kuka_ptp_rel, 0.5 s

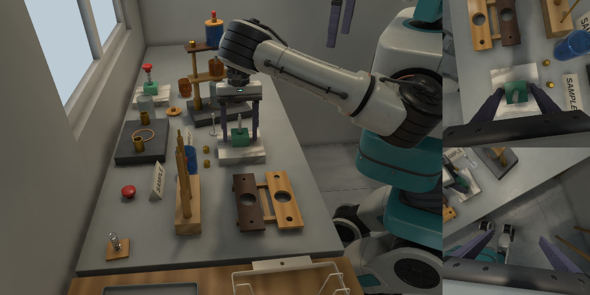R joints -13 137 46 120 -39 87 -127, 306 -211 288, 0 0 -100, 0 -100 0, 128. L joints 109 14 -121 84 -66 79 6, 466 111 53, -12 17 -98, 81 59 0, 78. Torso joints 278. Base. Camera 37 827 636, 46 -66 -60, -84 -55 -4

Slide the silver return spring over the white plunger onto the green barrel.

R: PTP_REL {A1 0.01, A2 0.06, A3 0.04, A4 0.01, A5 0.04, A6 -0.02, A7 0.05}
L: PTP_REL {A1 3.16, A2 1.14, A3 2.36, A4 -0.41, A5 1.88, A6 3.88, A7 -2.73}
